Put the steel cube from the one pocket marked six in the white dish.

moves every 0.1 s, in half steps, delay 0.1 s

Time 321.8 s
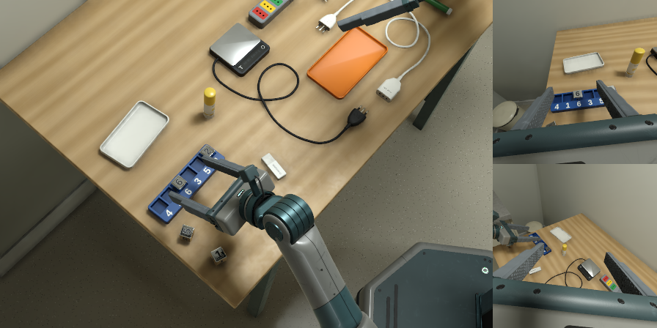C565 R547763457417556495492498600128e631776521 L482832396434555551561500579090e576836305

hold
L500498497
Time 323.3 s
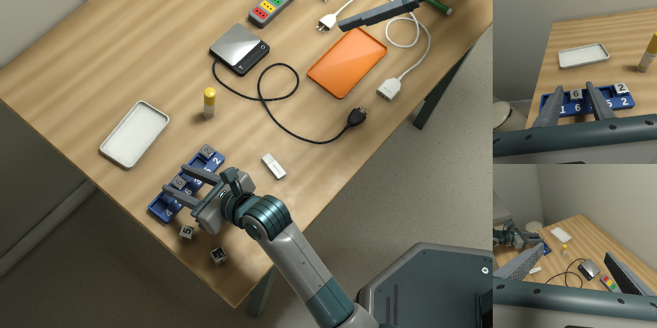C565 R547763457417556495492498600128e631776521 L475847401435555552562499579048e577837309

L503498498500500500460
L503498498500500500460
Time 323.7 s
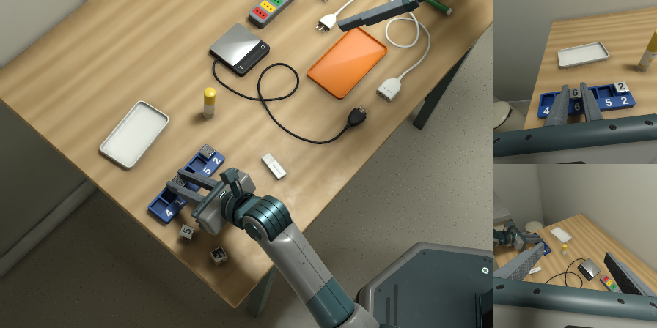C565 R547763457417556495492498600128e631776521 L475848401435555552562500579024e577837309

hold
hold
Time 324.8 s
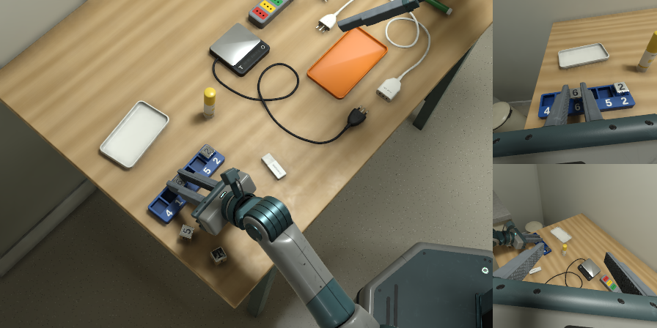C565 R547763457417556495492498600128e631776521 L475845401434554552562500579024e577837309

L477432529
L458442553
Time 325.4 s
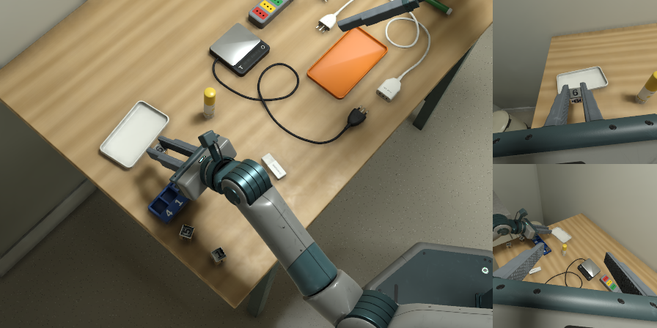C565 R547763458417556495492498600128e631776521 L462835418435555552562499578024e565819325

L442524572e461392574
R502496496 L457528549e475412565
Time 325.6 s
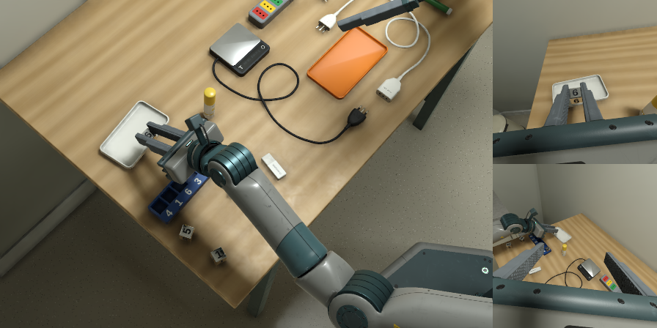C565 R547763458417556495492498600128e631776521 L457837424435555552562499578024e563815328

L472526530e487436554
L486516511
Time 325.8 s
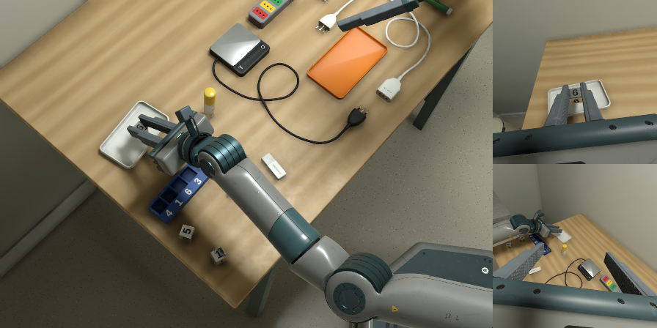C565 R547763458417556495492498600128e631776521 L453840429434555552562499579024e560804335

L496506501
hold
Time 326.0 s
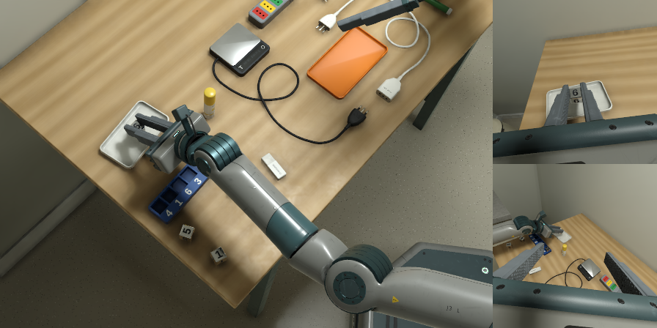C565 R547763458417556495492498600128e631776521 L452841429434555552562499579024e560803336

hold
hold
hold
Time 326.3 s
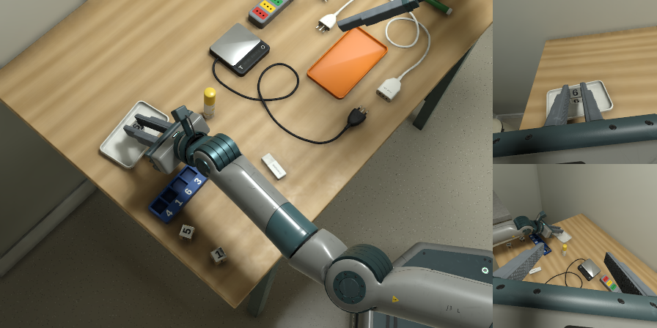C565 R547763458417556495492498600128e631776521 L452842429434554552562500579024e560802337

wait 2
L506496498
hold
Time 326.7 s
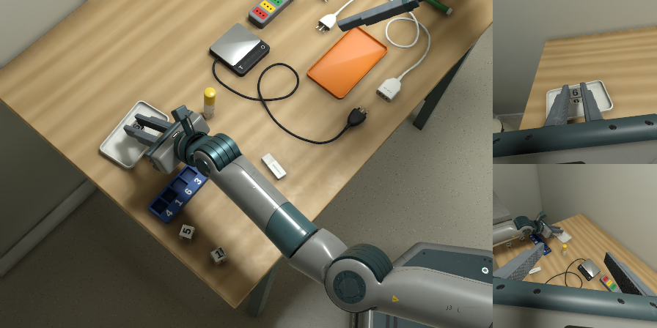C565 R547763458417556495492498600128e631776521 L452842429434554552562499579024e560802337

hold
hold
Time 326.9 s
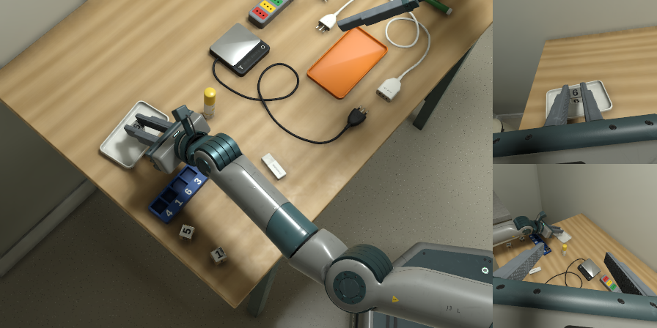C565 R547763458417556495492498600128e631776521 L452842429434554552562500579024e560803337

L502512496e500490510
L501526494e499488511
L499532493
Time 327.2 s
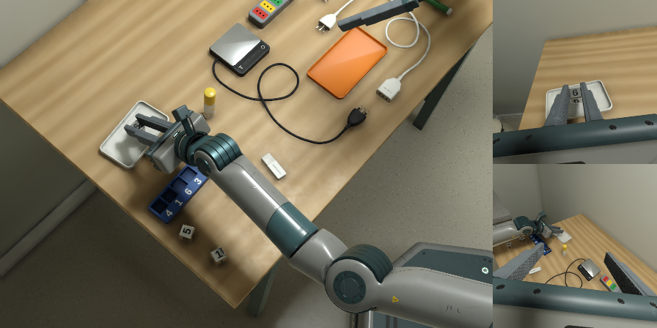C565 R547763457417556495492498600128e631776521 L452843429434554552562500579024e560802337

L502526493
L503514495499500498500
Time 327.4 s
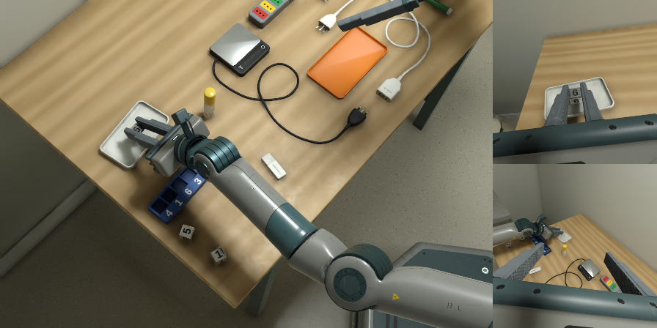C565 R547763458417556495492498600128e631776521 L451846429434554552562500579024e560802337

hold
hold
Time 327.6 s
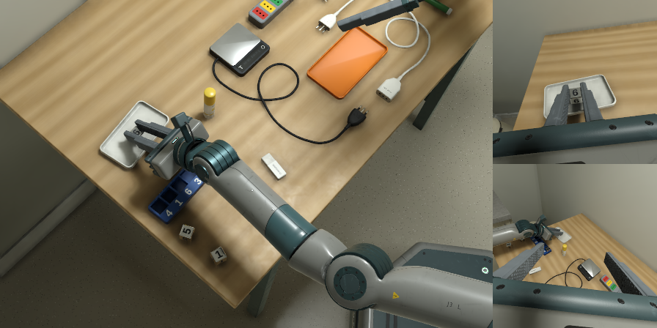C565 R547763457417556495492498600128e631776521 L451848429434555552562499579024e560802338

hold
hold
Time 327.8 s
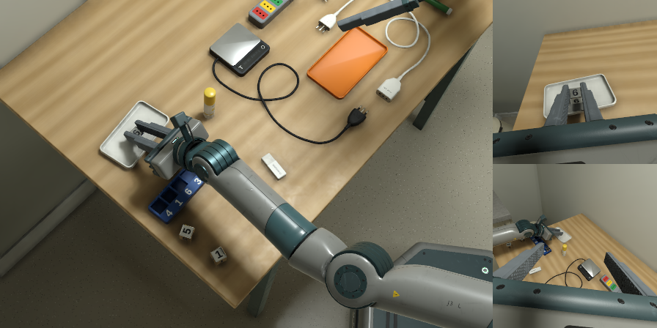C565 R547763458417556495492498600128e631776521 L451848429435555552562500579024e560802338

hold
hold
L506496495
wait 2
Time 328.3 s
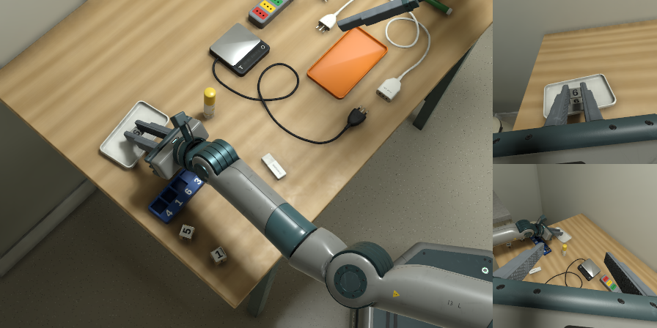C565 R547763458417556495492498600128e631776521 L452848429435555552562500579024e560802338

hold
L503496498501500502526
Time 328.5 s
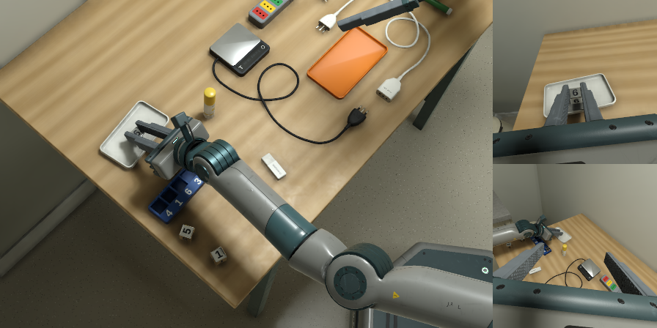C565 R547763457417556495492498600128e631776521 L452848429435555552562500579024e560802337

hold
hold
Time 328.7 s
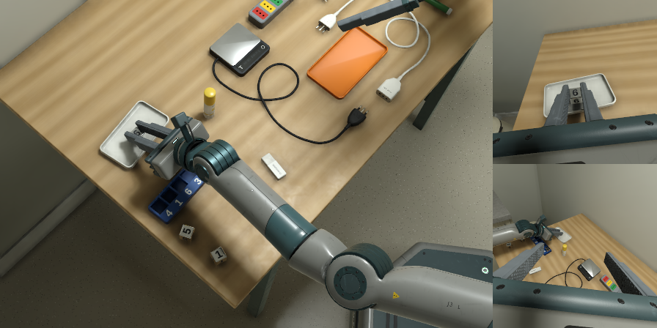C565 R547763457417556495492498600128e631776521 L452848429434555552562500579041e560802337

hold
L505494496
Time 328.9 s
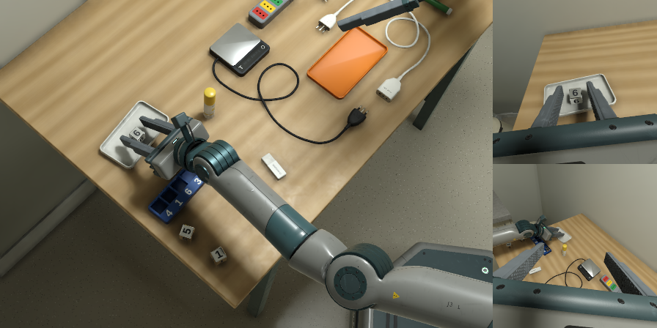C565 R547763458417556495492498600128e631776521 L452848429434555552562500579050e560802337

L506480495
L509462493
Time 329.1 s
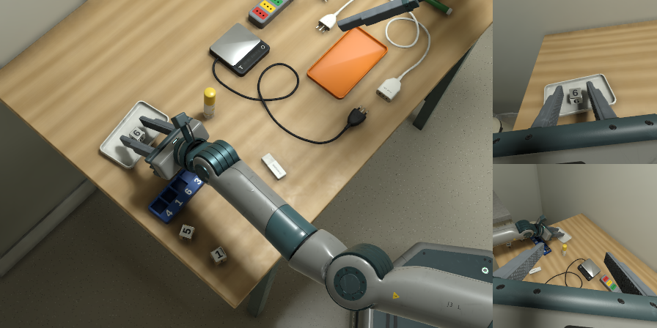C565 R547763458417556495492498600128e631776521 L452847429434555552562500579050e560802337

L517438486
L528422478
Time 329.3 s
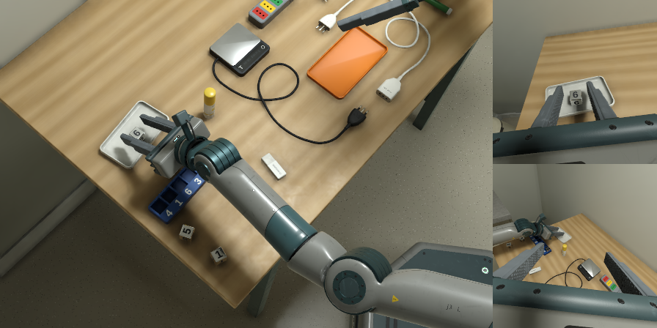C565 R547763458417556495492498600128e631776521 L453842428434555552562500579050e559803334

L538416470
L542422467
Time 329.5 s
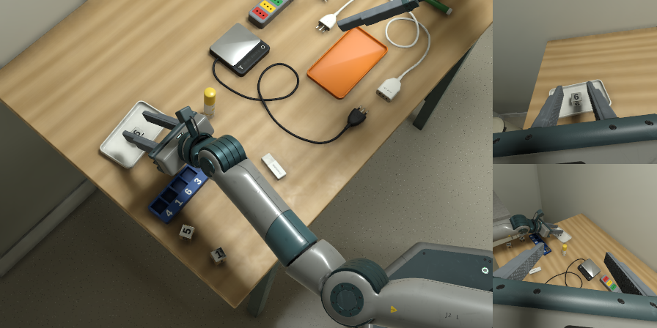C565 R547763457417556495492498600128e631776521 L456835426434555552562500579050e557804327

L538440470
L528458478
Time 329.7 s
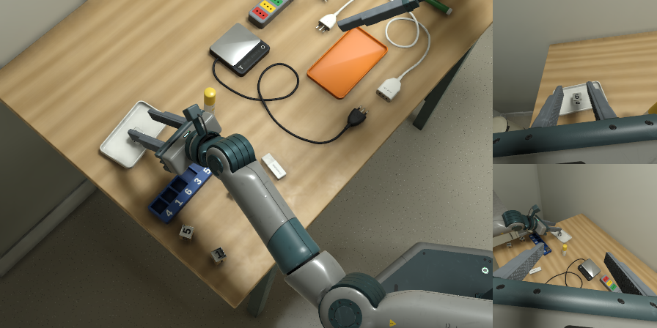C565 R547763457417556495492498600128e631776521 L459829423434554552562500579050e557805322

L517476486
hold
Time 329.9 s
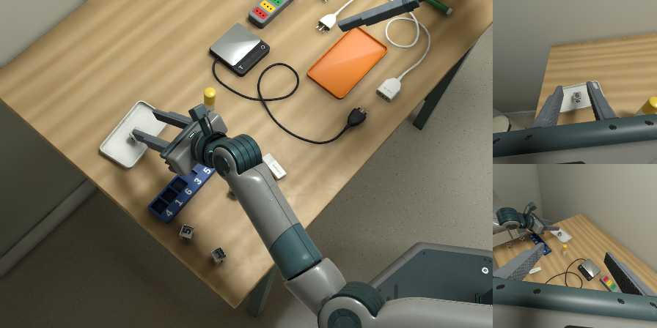C565 R547763457417556495492498600128e631776521 L461827422434555552562500579050e556805320

hold
hold
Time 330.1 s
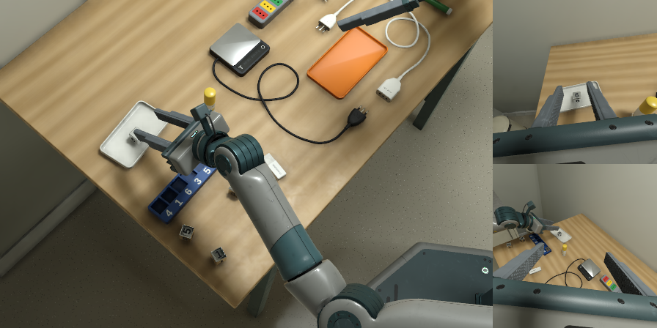C565 R547763458417556495492498600128e631776521 L461826422434555552562500579050e556805320

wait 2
L500498497
L499498498
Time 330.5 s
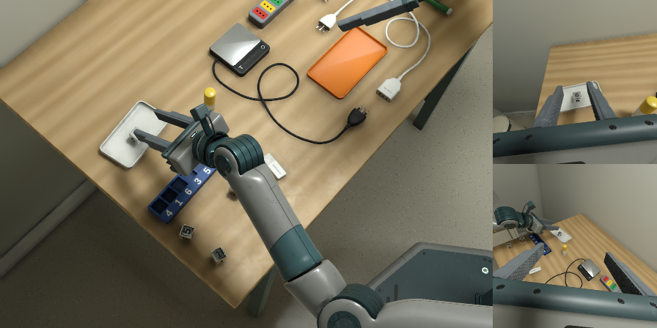C565 R547763457417556495492498600128e631776521 L461826422434555552562500579050e556805320

hold
hold
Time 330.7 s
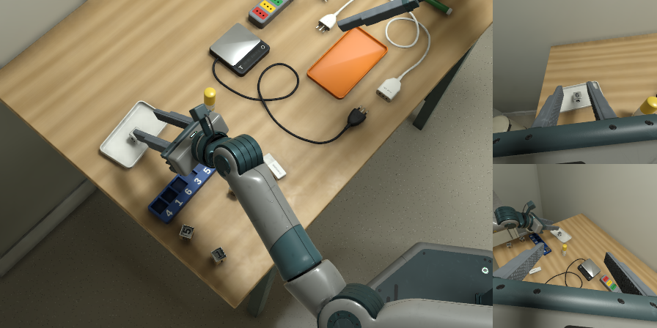C565 R547763457417556495492498600128e631776521 L461826422434555552562500579050e556805320

hold
hold
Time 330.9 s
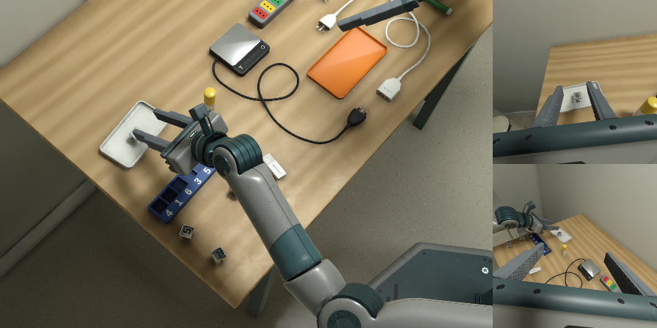C565 R547763458417556495492498600128e631776521 L461826422434555552562500579050e556804320

hold
hold
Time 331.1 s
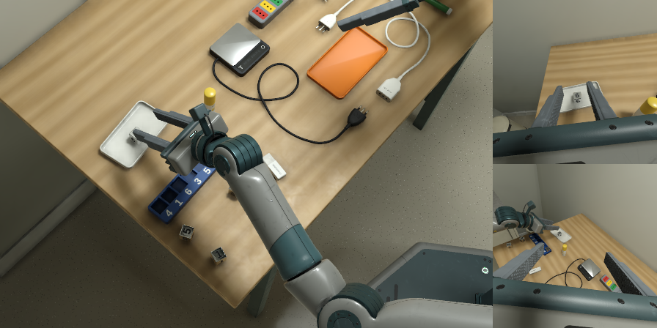C565 R547763457417556495492498600128e631776521 L461826422434555552562500579050e556804320

hold
hold
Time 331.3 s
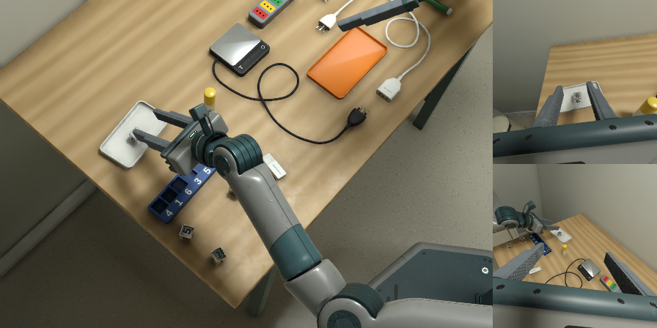C565 R547763457417556495492498600128e631776521 L461826422434555552562500579050e556804320

hold
hold
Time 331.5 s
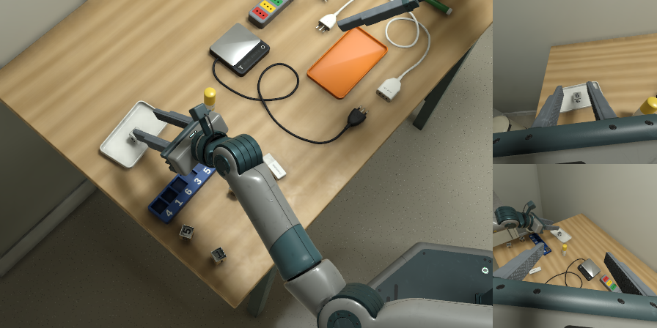C565 R547763457417556495492498600128e631776521 L461826422434555552562500579050e556804320

done
